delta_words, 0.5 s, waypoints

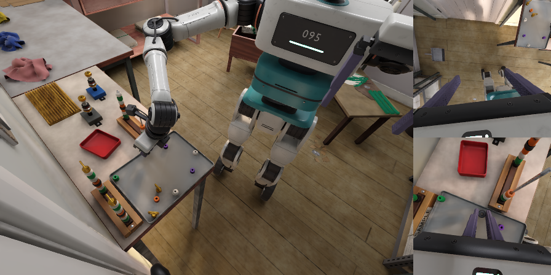R -166 624 410, -33 93 18, 48 0 87, 21. L 338 274 294, 0 100 0, -87 0 49, 128. Base. Camera 667, 6 79 61, 100 -8 0

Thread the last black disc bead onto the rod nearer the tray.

R right 11 up 67 away 39 ccw 20 close 4 L right 0
